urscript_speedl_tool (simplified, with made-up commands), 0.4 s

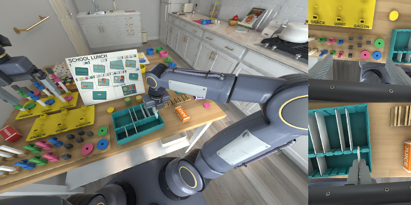R 6 427 321, -3 100 9, 92 -1 39, 2. L -396 246 243, 0 100 0, 95 0 32, 110. Base. Head -19 49. Camera 543, 0 75 66, 100 0 0

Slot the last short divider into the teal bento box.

right: speedl(in_tool([-0.049, -0.149, 0.018, 0.00, 0.05, -0.03]), a=5)
right: rq_move(253)
left: speedl(in_tool([0.000, -0.001, 0.000, 0.00, 0.00, 0.00]), a=5)
left: rq_move(0)
set_base([0.000, 0.000, 0.000])
set_head([0.00, 0.00])
